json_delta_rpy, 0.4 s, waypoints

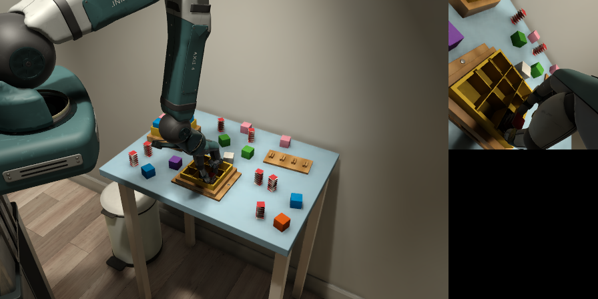R 442 120 56, 11 -19 -98, 84 55 -1, 14, tips 15 26 124, 16 68 125, 7 44 74. Base. Camera 103 -634 743, 36 72 -59, 90 -44 2

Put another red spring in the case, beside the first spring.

{"arm": {"position": {"x": 0.0, "y": 0.0, "z": 34.0}, "thumb": {"thumb_x": -0.2, "thumb_y": -0.3, "thumb_z": 0.0}, "index": {"index_x": -0.6, "index_y": 0.4, "index_z": 0.6}, "middle": {"middle_x": 0.0, "middle_y": -0.2, "middle_z": -0.5}}}
